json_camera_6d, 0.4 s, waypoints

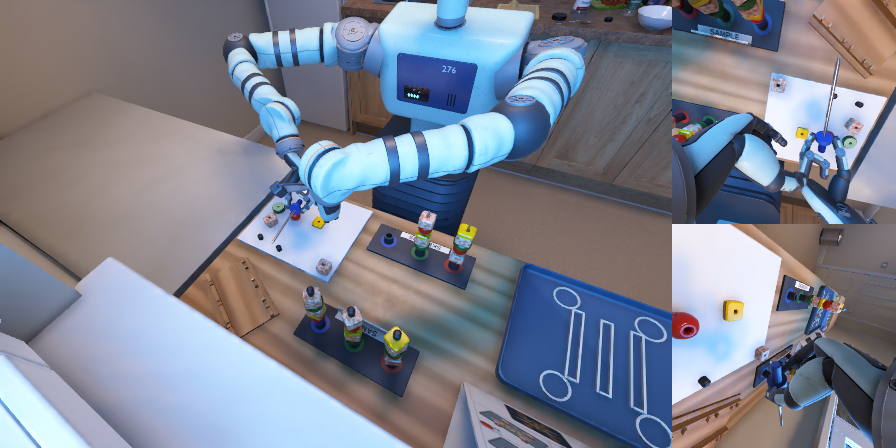R -91 -40 700, -33 94 0, 94 33 -8, 11, tips 13 23 104, 12 57 105, 6 37 53. L -43 -54 651, -36 -34 87, -40 -78 -47, 28, tips 13 -11 105, 12 -67 105, 5 -36 62. Base. Camera 634, -8 -63 -77
{"right": {"position": [-0.091, -0.040, 0.700], "rotation": [0.077, 0.022, 0.997, 0.940, 0.332, -0.080], "gripper": 0.011, "thumb": [0.013, 0.023, 0.104], "index": [0.012, 0.057, 0.105], "middle": [0.006, 0.037, 0.053]}, "left": {"position": [-0.043, -0.054, 0.651], "rotation": [-0.843, 0.519, -0.142, -0.403, -0.783, -0.474], "gripper": 0.028, "thumb": [0.013, -0.011, 0.105], "index": [0.012, -0.067, 0.105], "middle": [0.005, -0.036, 0.062]}, "base": [0.000, 0.000, 0.000]}

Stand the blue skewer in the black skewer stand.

{"right": {"position": [-0.065, -0.075, 0.708], "rotation": [-0.074, 0.065, 0.995, 0.973, 0.222, 0.058], "gripper": 0.000, "thumb": [0.014, 0.033, 0.102], "index": [0.015, 0.048, 0.103], "middle": [0.006, 0.037, 0.053]}, "left": {"position": [-0.058, -0.057, 0.682], "rotation": [-0.893, 0.429, -0.138, -0.297, -0.791, -0.535], "gripper": 0.028, "thumb": [0.012, -0.012, 0.105], "index": [0.012, -0.067, 0.105], "middle": [0.005, -0.037, 0.062]}, "base": [0.000, 0.000, 0.000]}
